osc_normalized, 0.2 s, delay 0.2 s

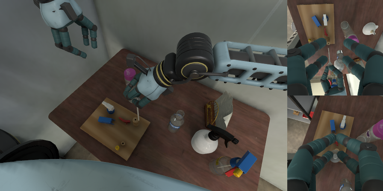R 331 107 268, -2 61 -80, 100 -3 -5, 0, tips 18 -5 131, 19 8 131, -19 11 131, -19 -11 131. L 403 270 356, 3 -18 -98, 94 -33 8, 28, tips 18 22 131, 19 -22 131, -19 -22 131, -19 22 131. Base. Head 14 58. Camera 120 18 625, 51 13 -85, 24 -97 0

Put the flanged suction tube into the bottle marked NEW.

[0.030, -0.122, 0.077, -0.143, 0.041, -0.431, 0.99, 0.000, 0.000, 0.000, 0.000, 0.009, 0.001, 0.000, 0.000, 0.000, 0.000, 0.000, 0.000, 0.000, 0.000, 0.000, 0.000, 0.000, 0.000, 0.50, 0.000, 0.000, 0.000, 0.000, 0.000, 0.000, 0.000, 0.000, 0.000, 0.000, 0.000, 0.000, 0.000, 0.000, 0.000, 0.000, 0.000]
